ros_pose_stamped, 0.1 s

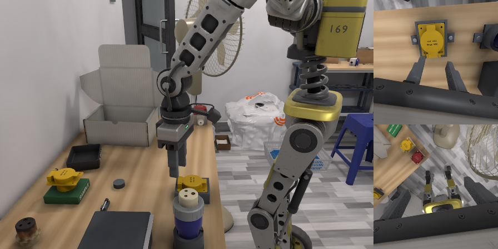R 340 -31 434, 0 0 -100, 0 -100 0, 110. L 202 542 86, -2 0 -100, -18 98 1, 42. Base. Camera -103 1046 449, 45 -80 -39, -87 -48 0
right_pose: {position: {x: 0.3399, y: -0.0305, z: 0.4340}, orientation: {x: -1.000, y: 0.000, z: 0.000, w: 0.000}}
right_gripper: {position: 0.1100}
left_pose: {position: {x: 0.2019, y: 0.5417, z: 0.0864}, orientation: {x: 0.088, y: -0.996, z: -0.003, w: 0.010}}
left_gripper: {position: 0.0423}
base: {forward: 0.0000, left: 0.0000, turn_left: 0.000}

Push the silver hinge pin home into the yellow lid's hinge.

right_pose: {position: {x: 0.3400, y: -0.0302, z: 0.4340}, orientation: {x: -1.000, y: 0.000, z: 0.000, w: 0.000}}
left_pose: {position: {x: 0.2458, y: 0.5723, z: 0.0947}, orientation: {x: -0.095, y: -0.995, z: 0.000, w: 0.007}}
left_gripper: {position: 0.0276}
base: {forward: -0.0001, left: -0.0001, turn_left: 0.000}
